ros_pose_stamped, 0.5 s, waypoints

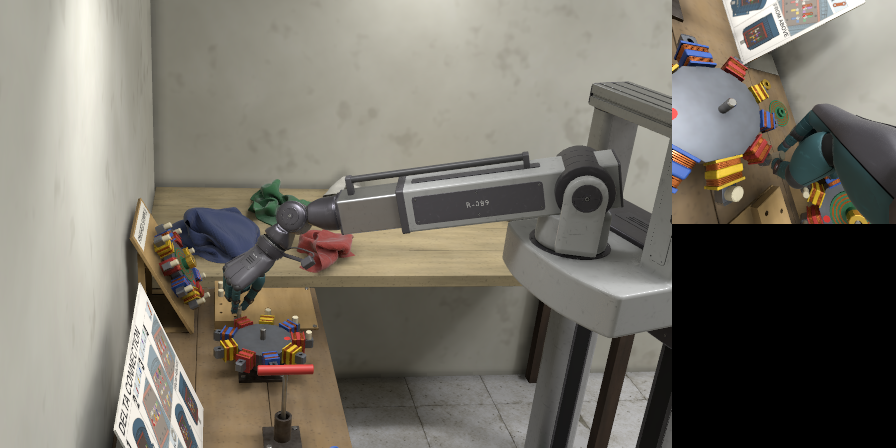R 644 -308 99, 8 -25 -97, 95 30 0, 0, tips 15 37 122, 16 61 122, 7 32 73, -8 30 66, -17 31 59. Base. Camera 1131 1182 986, -39 -83 -40, -91 40 7
pose: {position: {x: 0.6439, y: -0.3081, z: 0.0995}, orientation: {x: 0.588, y: 0.798, z: -0.077, w: 0.105}}
gripper: {position: 0.0000}
thumb: {thumb_x: 0.0147, thumb_y: 0.0371, thumb_z: 0.1222}
index: {index_x: 0.0162, index_y: 0.0608, index_z: 0.1220}
middle: {middle_x: 0.0071, middle_y: 0.0325, middle_z: 0.0729}
ring: {ring_x: -0.0076, ring_y: 0.0298, ring_z: 0.0663}
little: {little_x: -0.0170, little_y: 0.0310, little_z: 0.0588}
base: {forward: 0.0000, left: 0.0000, turn_left: 0.000}

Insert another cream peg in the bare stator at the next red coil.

pose: {position: {x: 0.6438, y: -0.3080, z: 0.0862}, orientation: {x: 0.588, y: 0.798, z: -0.077, w: 0.105}}
thumb: {thumb_x: 0.0159, thumb_y: 0.0425, thumb_z: 0.1206}
index: {index_x: 0.0169, index_y: 0.0561, index_z: 0.1210}
middle: {middle_x: 0.0071, middle_y: 0.0325, middle_z: 0.0731}
ring: {ring_x: -0.0078, ring_y: 0.0299, ring_z: 0.0654}
little: {little_x: -0.0163, little_y: 0.0310, little_z: 0.0596}
base: {forward: 0.0005, left: -0.0003, turn_left: 0.000}
